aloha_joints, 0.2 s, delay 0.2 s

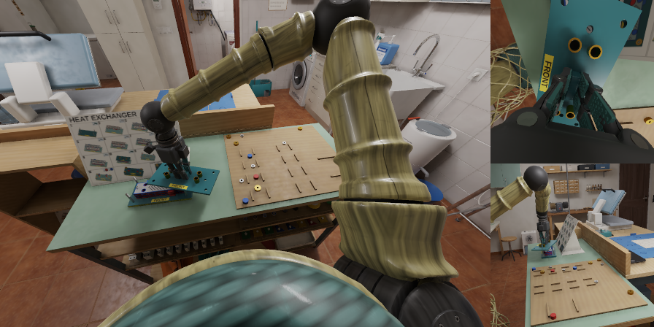R joints 124 20 62 115 -65 -65 23, 589 62 131, -1 -1 -100, 86 -51 0, 16. Torso joints 607. Base. Head -19 46. Camera 127 -27 597, 66 -23 -72, -33 -94 0
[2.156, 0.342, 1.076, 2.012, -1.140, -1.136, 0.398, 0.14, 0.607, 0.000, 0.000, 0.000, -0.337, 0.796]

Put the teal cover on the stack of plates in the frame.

[2.087, 0.228, 1.154, 1.932, -1.160, -1.160, 0.138, 0.07, 0.607, 0.000, 0.000, 0.000, -0.336, 0.796]
